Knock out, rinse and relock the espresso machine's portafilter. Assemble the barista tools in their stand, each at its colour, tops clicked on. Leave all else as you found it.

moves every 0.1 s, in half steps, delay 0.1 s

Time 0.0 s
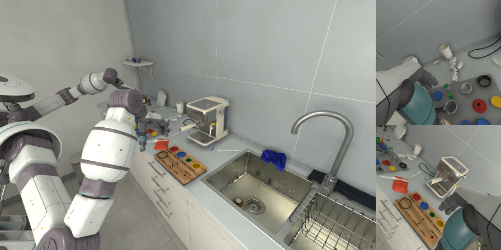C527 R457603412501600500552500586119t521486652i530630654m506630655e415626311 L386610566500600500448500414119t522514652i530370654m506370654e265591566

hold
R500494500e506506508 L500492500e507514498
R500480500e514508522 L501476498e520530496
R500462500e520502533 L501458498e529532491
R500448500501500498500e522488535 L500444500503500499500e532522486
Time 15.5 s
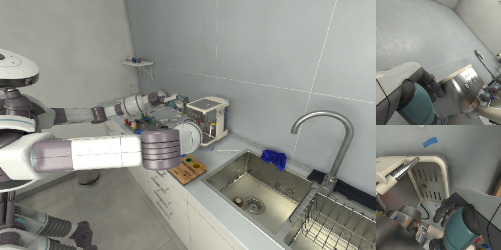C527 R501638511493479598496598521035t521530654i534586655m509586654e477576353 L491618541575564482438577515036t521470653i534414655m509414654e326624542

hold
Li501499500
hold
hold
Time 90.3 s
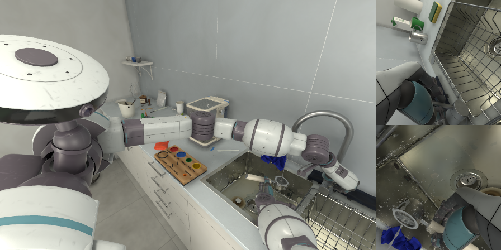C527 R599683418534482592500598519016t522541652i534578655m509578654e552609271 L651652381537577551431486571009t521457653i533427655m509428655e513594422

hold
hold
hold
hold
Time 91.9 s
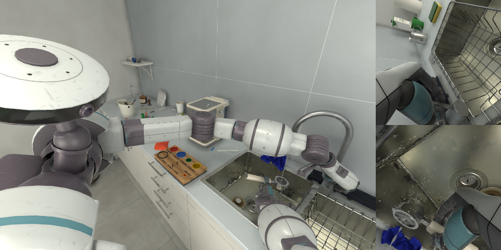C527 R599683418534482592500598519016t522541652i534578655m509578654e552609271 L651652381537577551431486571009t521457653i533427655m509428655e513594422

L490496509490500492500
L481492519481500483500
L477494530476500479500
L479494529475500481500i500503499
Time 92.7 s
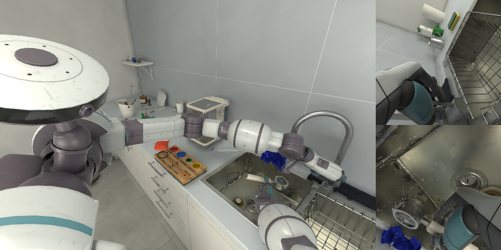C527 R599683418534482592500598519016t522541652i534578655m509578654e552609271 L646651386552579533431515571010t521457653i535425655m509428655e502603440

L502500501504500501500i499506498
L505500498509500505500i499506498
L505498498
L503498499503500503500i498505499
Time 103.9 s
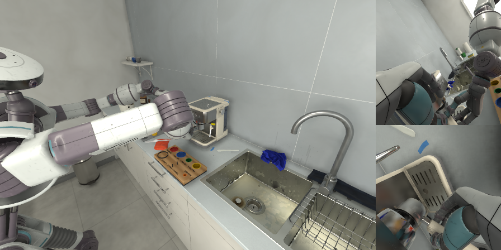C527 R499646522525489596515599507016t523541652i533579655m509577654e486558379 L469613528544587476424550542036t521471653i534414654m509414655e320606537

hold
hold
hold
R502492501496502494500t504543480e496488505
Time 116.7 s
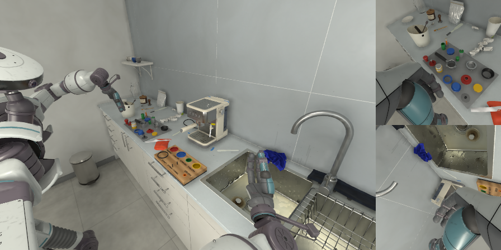C527 R556597362510429570504571571036t521530653i534586655m509586655e455581249 L380608526533592478530467410035t521470653i534414654m509414655e261575531

L471562606514534509500
L469582618516536510500
L467584618518536508500
L468584616518538508500
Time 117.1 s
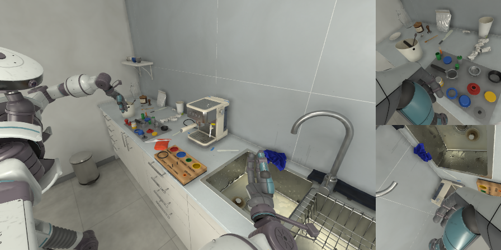C527 R556597362510430570504571570036t521530653i534586655m509586655e455581249 L374620548521596480510477403035t521469653i534414654m509415655e252577527

L468584616518538508500
L468584616518536508500
L467584618518536508500
R500500500 L467588618520538509500
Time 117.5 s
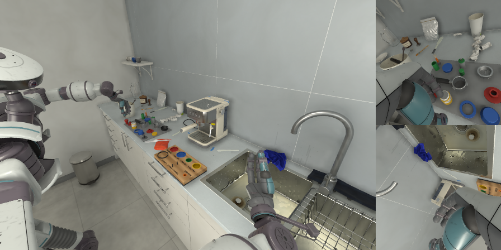C527 R556597362510430570504571571036t521530653i534586655m509586655e455581249 L367637572510599487485488402034t521469653i534414654m509415655e246579523

L468586616520538509500
L470580604517534506500
L476568587513526505500
L485548554509516503500
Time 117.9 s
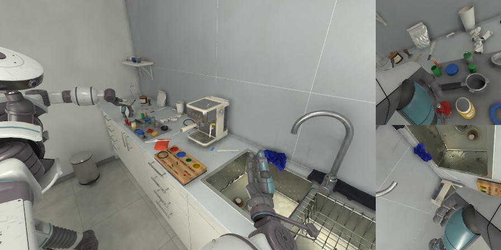C527 R556597362510430570504571570036t521530653i534586655m509586655e455581249 L361653595501600496461497408034t521469653i534414654m509415655e246581523

L495528526506508502500
L500512506504504499500
hold
hold
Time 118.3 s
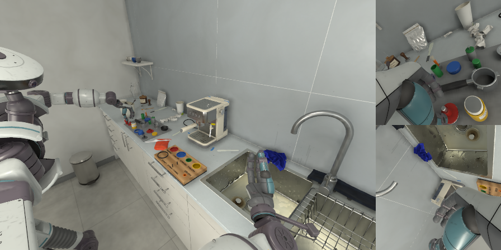C527 R556597362510430570504571571036t521530653i534586655m509586655e455581249 L359658600500600500455500410034t521469653i534414654m509415655e247582524

hold
hold
hold
L499500502
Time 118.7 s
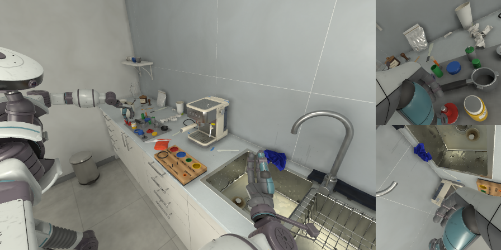C527 R556597362510430570504571571036t521530653i534586655m509586655e455581249 L359659600500600500456500410034t521469653i534414654m509415655e247582524

L499500502
hold
L502502501
hold
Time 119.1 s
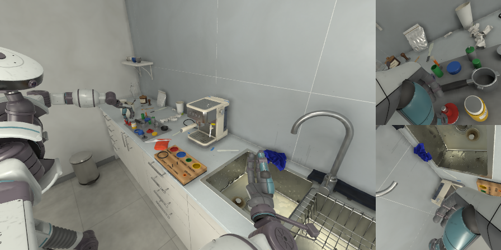C527 R556597362510429570504571571036t521530653i534586655m509586655e455581249 L359659600500600500456500410034t521469653i534414654m509415655e247582524

hold
L501514496t500497500i500503500m500504500
L502530494t500495500i500504500m500505500
L501542496i500504500m500505500
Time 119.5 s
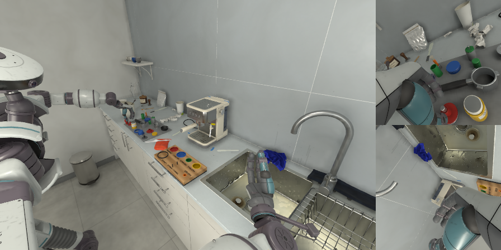C527 R556597362510429570504571571036t521530653i534586655m509586655e455581249 L359661600500600500456500410031t522468653i534416654m509417655e247583524

L500540500500498500500t500496500i500504500m500505500
L500534500t500496500i500504500m500505500
L501524498500500500500t500496500i500504500m500505500
Lt500496500i500504500m500505500
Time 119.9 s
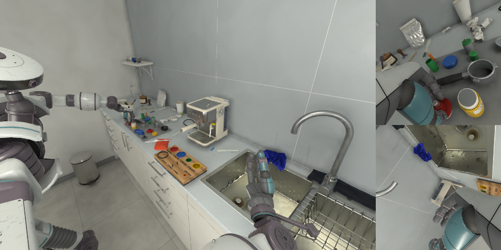C527 R556597362510430570504571571036t521530653i534586655m509586655e455581249 L360668600500600500456500410020t522463653i534421654m509423655e248584524

L500504500t500496500i500504500m500505500
Lt500496500i500504500m500505500
Lt499496500i500505500m500500499
Lt499500500i500505500
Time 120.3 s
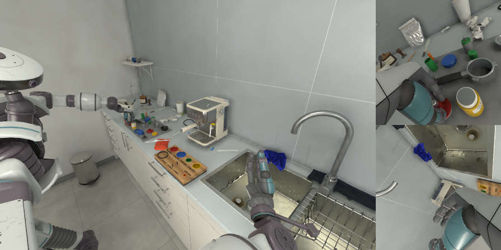C527 R556597362510429570504571571036t521530653i534586655m509586655e455581249 L360669600500600500456500410011t522459653i534426654m509428655e249585525

Li500502500
Lt500496498m500504499
Lt501491498i499502499m500506499
Lt501494499i499501499m500504500
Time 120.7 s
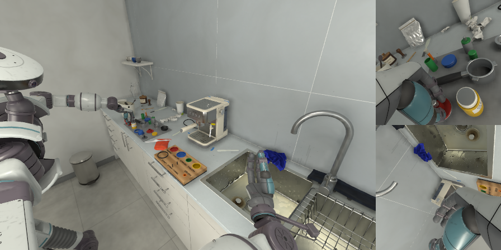C527 R556597362510429570504571571036t521530653i534586655m509586655e455581249 L360669600500600500456500410010t521458653i534428655m509428654e249585525

Lt501494499
Lt501493498i500502499m500503499
Li500503499m500504498
hold
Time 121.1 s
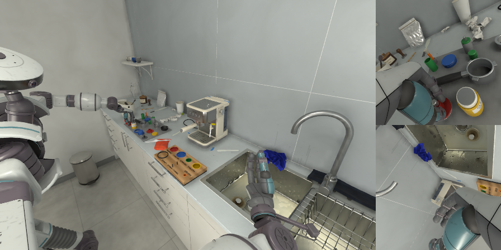C527 R556597362510429570504571571036t521530653i534586655m509586655e455581249 L360669600500600500456500410009t522457653i534427654m509428655e249585525

Lt500493498
hold
Lt500492498i499504499
L501486498
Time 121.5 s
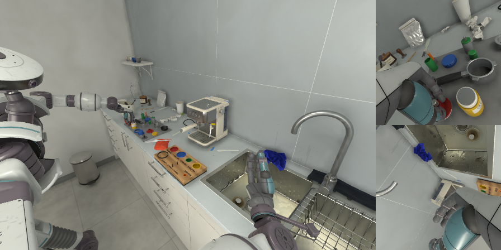C527 R556597362510429570504571571036t521530653i534586655m509586655e455581249 L360669600500600500456500410009t522457653i534427654m509429654e249585525

L504466495500502500500m499504498
L510446489500506500500t500491497m499505498
L519436481500508500500t500490497
L530434468500514500500i499505498
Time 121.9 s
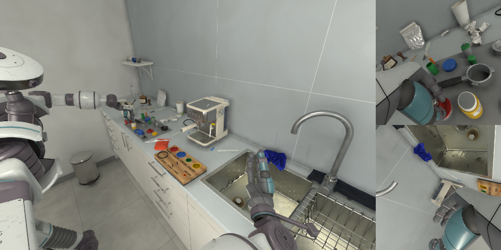C527 R556597362510429570504571571036t521530653i534586655m509586655e455581249 L361662598499600500454500411008t522456653i534427655m509429654e248583524

L543440456498520499500
L563456435497530501500
L585466415499540502500
L601480400499548502500
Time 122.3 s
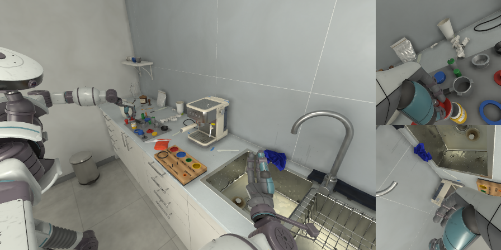C527 R556597362510429570504571571036t521530653i534586655m509586655e455581249 L371651588499600500440499420007t522456653i534427654m508429654e248582524

L605490395498550499500e545506524
L605500393498550499500
L605502393498550499500
L605504393497550501500
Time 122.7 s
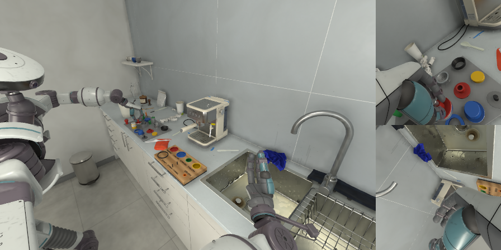C527 R556597362510429570504571571036t521530653i534586655m509586655e455581249 L392649566498600500416499446007t522456653i534427654m508429654e257584529

L603508394497550501500
L605508393498550499500
L605508393498550499500e593520526
L605506393498550499500e602518523
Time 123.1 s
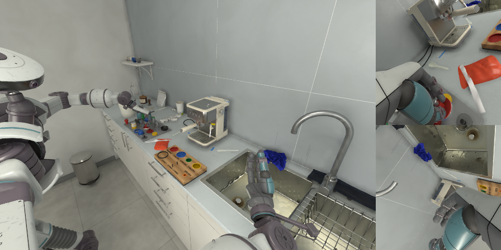C527 R556597362510430570504571571036t521530653i534586655m509586655e454581249 L413651544498600500402498479007t522456653i534427654m508429654e272589535

L605506395498548499500e605518520
L603510392497548501500e616524515
L603508394497550501500e621524511
L605502393498550499500e626522504
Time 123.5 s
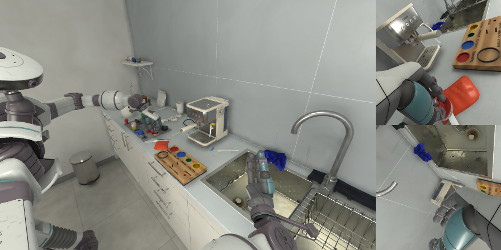C527 R556597362510429570504571571036t521530653i534586655m509586655e455581249 L434653522497600500401497514007t522456653i534427654m508429654e295593539

L603506394498548499500e630524497
L603504394498548499500e636522488
L603506394498550499500e641522479
L592510405498544499500e628522473
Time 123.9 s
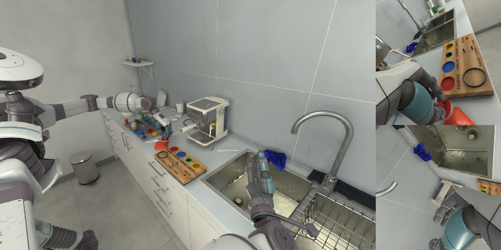C527 R556597362510429570504571571036t521530653i534586655m509586655e455581249 L455654500496600500412497547007t522456653i534427654m508429654e322598538

L573516426500534500500e600518474
L544514454500520500500
L521512478500510500500
L505508493499504497500
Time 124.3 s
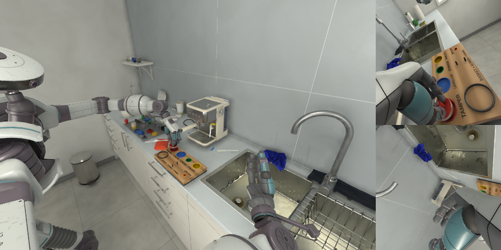C527 R556597362511429570504571571036t521530653i534586655m509586655e455581249 L469657486496600500424497565007t522456653i534427654m508429654e343601533

L500504500
hold
hold
hold
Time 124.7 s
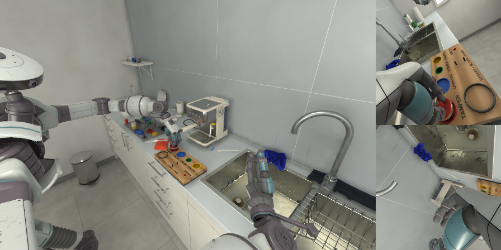C527 R556597362510430570504571571036t521530653i534586655m509586655e455581249 L469658486497600500425498566007t522456653i534427654m508429654e344603532

hold
hold
L500508500
L500516500
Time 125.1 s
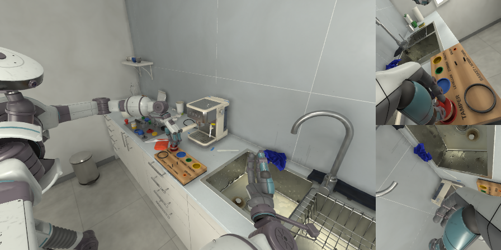C527 R556597362510429570504571571036t521530653i534586655m509586655e455581249 L469658486497600500425498566007t522456653i534427654m508429654e344603532

L500520500
L500516500501500498500t500492498m500505498
L500516500
L498514499
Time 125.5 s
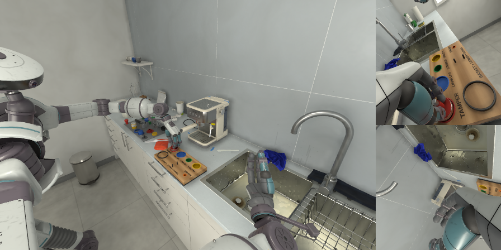C527 R556597362510430570504571571036t521530653i534586655m509586655e455581249 L469662486498600500425498566008t522456653i534427654m509429654e344605532

L500512500
L500512500
hold
Lt501490497
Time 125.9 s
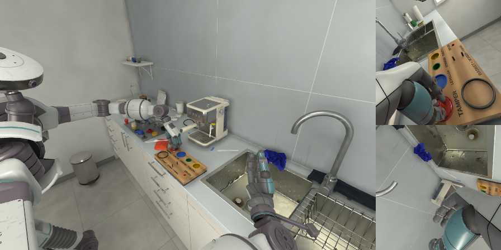C527 R556597362510429570504571571036t521530653i534586655m509586655e455581249 L469664486498600500425498566007t522457653i534428654m509430654e344606532

hold
hold
L500504500
Lt500494498i499502499m500501499
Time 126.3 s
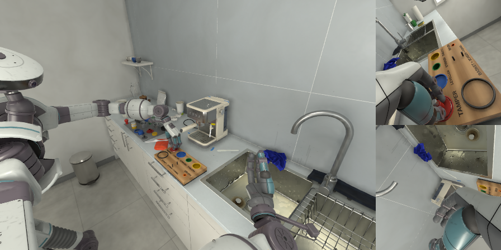C527 R556597362510429570504571571036t521530653i534586655m509586655e455581249 L469664486498600500425498566007t522456653i534428654m509430654e344606532

Lt500502499i500496500m500495500
Lt499508500i500493500m500490500
Lt499509501i500492501m501490501
Lt499508501i500493501
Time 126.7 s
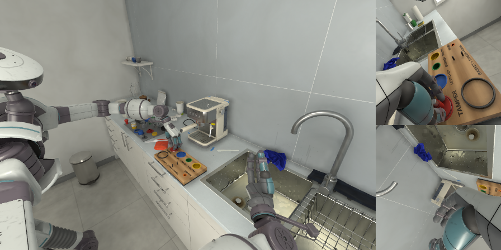C527 R556597362510430570504571571036t521530653i534586655m509586655e455581249 L469665486498600500425498566017t521460653i534424654m509423654e344606532

Lt500503500i500494501
Li500495501m500498501
L501502498i500496501
L501492498m500498501
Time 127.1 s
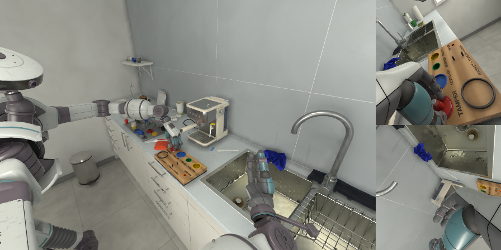C527 R556597362510429570504571571036t521530653i534586655m509586655e455581249 L469665486498600500425498566025t521465653i533419654m509420654e344606532

L500476500
L500452500i501500500e502470507
L500436500i500502499m500501499
L498450499
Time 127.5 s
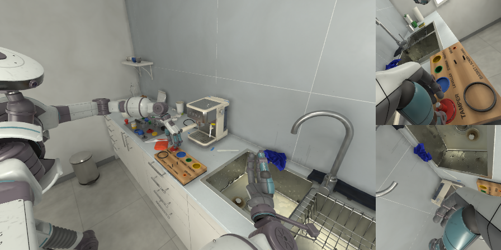C527 R556597362510430570504571571036t521530653i534586655m509586655e455581249 L469658486498600500425498566027t521465653i534417655m509418655e344604532

Li500502500
L500500500
hold
L499498502t500502500i500498500m500498500
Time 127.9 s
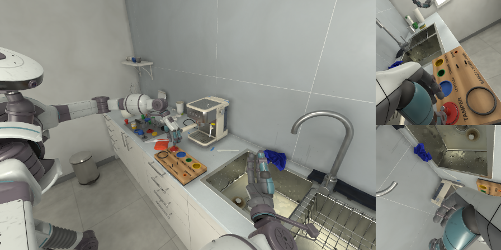C527 R556597362510430570504571571036t521530653i534586655m509586655e455581249 L469654486498600500425498566026t521465653i534419655m509419654e344601533

L493474508500494500500t500506500i500494500m500494500
L485444518500488500500t500509500i500491500m500491500
L469416540500476500500t500509500i500492500m500491500
L453410562500462500500i500495500e430444524
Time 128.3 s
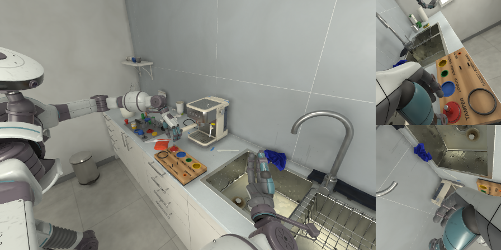C527 R556597362510429570504571571036t521530653i534586655m509586655e455581249 L467646489498600500421498561039t521472653i534412655m509412654e342598534

L439446585500450500500e404456526
L430494596500444500500e391478521
L424536603500440500500e387500514
L426538603501438498500e389500508
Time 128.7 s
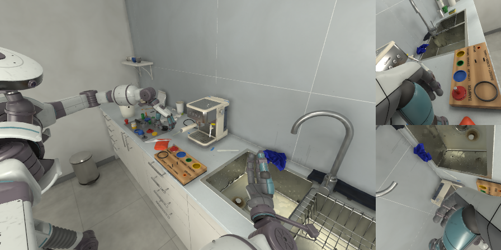C527 R556597362510430570504571570036t521530653i534586655m509586655e455581249 L454639506498600500405498530047t521476653i534409655m509408654e324590539

L425538601503438499500e397500502
L423542600502438501500e408504497
L425538601502438501500e415504494
L426540603502438501500e424504493
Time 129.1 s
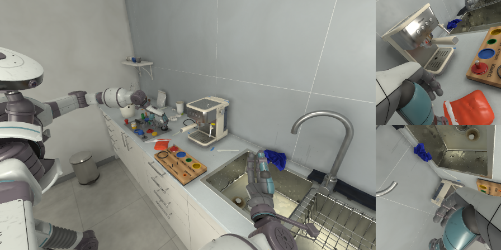C527 R556597362510429570504571571036t521530653i534586655m509586655e455581249 L439646527499600499401498486047t521476653i534409655m509408654e303591540

L425544601502440501500e433506491
L426542601503440499500e438504491
L426538603503438499500
L425540601502438501500
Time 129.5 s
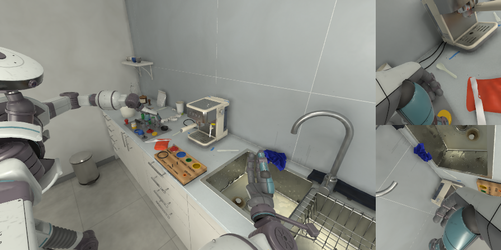C527 R556597362510430570504571571036t521530653i534586655m509586655e455581249 L424654548500600499416499446047t521476653i534409655m509408654e288591538

L436538586502448501500
L452538566502460501500
L474530539502476501500
L489520519501488503500
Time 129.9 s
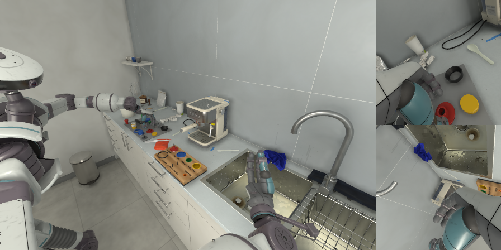C527 R556597362510430570504571571036t521530653i534586655m509586655e455581249 L412662564500600499439500420047t521476653i534409655m509408654e281593536

L496510505
hold
hold
hold
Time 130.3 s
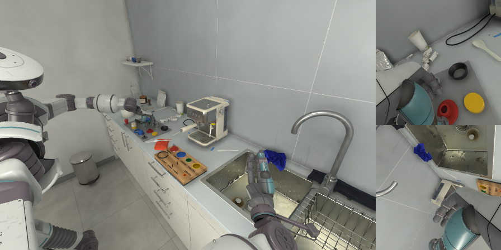C527 R556597362510429570504571571036t521530653i534586655m509586655e455581249 L411664566499600500442499419047t521476653i534409655m509408654e281594536

L500512500t500497500i500504500m500503500
L503524499t500495500i500506500m500504500e504502501
L501532498i500506500m500504500e506506500
L500530500t500496500i500506500m500504500e503506499
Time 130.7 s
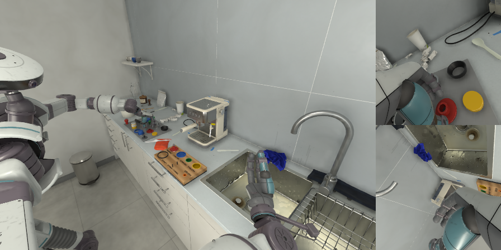C527 R556597362510430570504571571036t521530653i534586655m509586655e455581249 L411667565499600500442499419040t521473653i534413655m509411654e281595536

L500524500501498498500t500497500i500506500m500504500e503506499
L500520500t500497500i500506499m500504500
L500510500t500497500i500506499m500504500
Lt500496500i500505500m500504500
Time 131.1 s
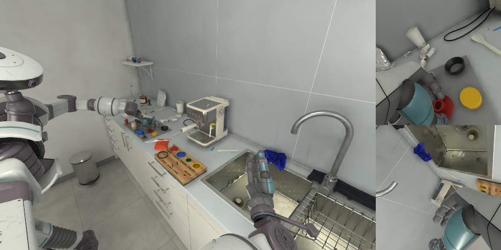C527 R556597362510430570504571571036t521530653i534586655m509586655e455581249 L411671565500600500442500418031t521469653i534420654m509416654e282596536

Li500499500m500504500
Lt500496500m500504500
Lt500496500m500504500
Lt500496500m500504500
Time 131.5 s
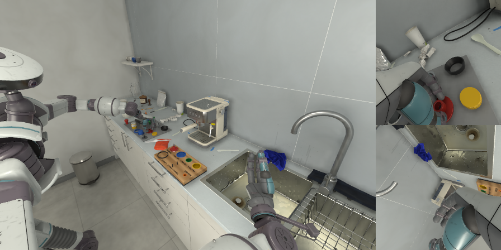C527 R556597362510429570504571571036t521530653i534586655m509586655e455581249 L411671565500600500442500418024t521465653i534421654m509421654e282596536

Lt500501500i500499500m500505500
Lt500495499i499502500m500502499
L504496495500504500500t501488497i499505499m499504498
L519474475500516500500t502481495i499508498m499506497
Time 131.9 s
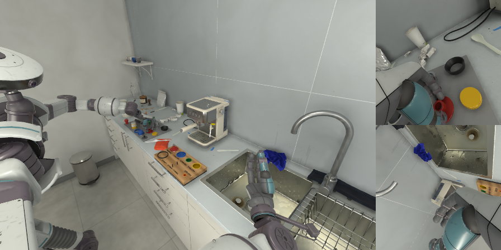C527 R556597362510429570504571571036t521530653i534586655m509586655e455581249 L411671565500600500442500418022t521464653i533421654m509423654e282596536

L536448451500530500500t501484495m499507497
L556438424500544500500t501485496i499508498m500509497
L569446405499556502500t500491498i499505499m500507498e535486510
L575456399499560502500t500489497i499506498m500507497e545486511
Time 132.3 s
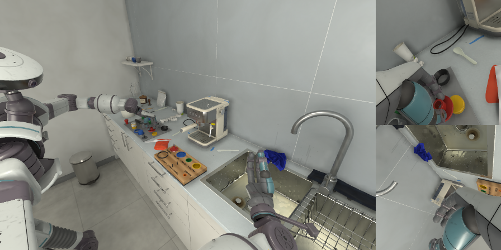C527 R556597362510429570504571571036t521530653i534586655m509586655e455580249 L419662554500600500424500435018t522461653i534422654m509422654e283594537

L577456400497562501500t500487496m500508497
L576456397497562501500t500484495i499507498
L576456397498562499500
L576456397498562499500e576492507
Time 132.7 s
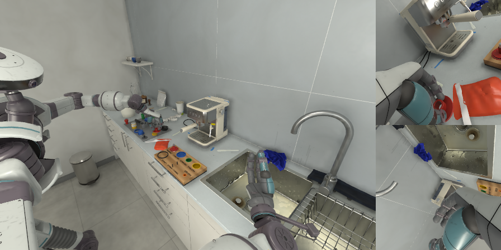C527 R556597362510429570504571571036t521530653i534586655m509586655e455581249 L435653533498600501404499473018t522461653i533423654m509423654e294593539

L576456397497562501500m499509496e587490505
L576456397497562501500e595490501
L578458398497562501500e603494498
L578460398497562501500e609498491
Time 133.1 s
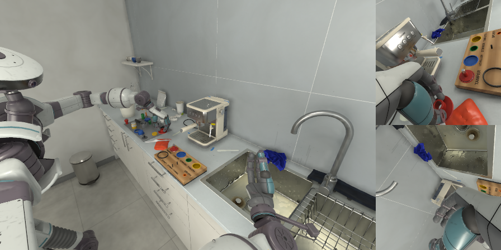C527 R556597362510429570504571571036t521530653i534586655m509586655e455581249 L450644512498600501401498516018t522461653i533423654m509423654e312591540

L575470399497560501500e613504484
L568508407498556499500e607518478
L558552419497548501500e593538475
L541564442497534501500e569540478
